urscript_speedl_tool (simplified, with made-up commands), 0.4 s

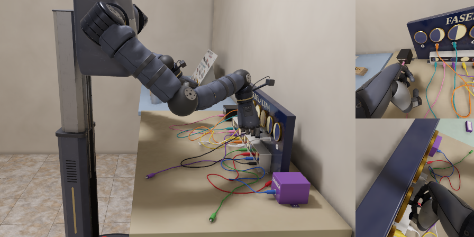R 309 452 1291, 27 83 49, 5 50 -86, 0, tips 18 36 106, 19 57 109, 6 45 62, -10 43 56, -22 42 51. L 84 419 1633, 20 94 -27, -81 0 -59, 10, tips 17 -29 106, 18 -65 108, 6 -44 74, -10 -40 66, -22 -39 59. Base. Camera 558, 1 30 96, 100 -2 0

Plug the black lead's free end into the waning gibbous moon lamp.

right: speedl(in_tool([0.026, -0.002, 0.009, -0.04, -0.01, 0.14]), a=5)
right: rq_move(255)
right: set_thumb([0.000, 0.000, 0.000])
right: set_index([0.000, 0.000, 0.000])
right: set_middle([0.000, 0.000, 0.000])
right: set_ring([0.000, 0.000, 0.000])
right: set_little([0.000, 0.000, 0.000])
left: speedl(in_tool([0.000, 0.000, 0.000, 0.00, 0.00, 0.00]), a=5)
left: rq_move(228)
left: set_thumb([0.000, 0.000, 0.000])
left: set_index([0.000, 0.000, 0.000])
left: set_middle([0.000, 0.000, 0.000])
left: set_ring([0.000, 0.000, 0.000])
left: set_little([0.000, 0.000, 0.000])
set_base([0.000, 0.000, 0.000])
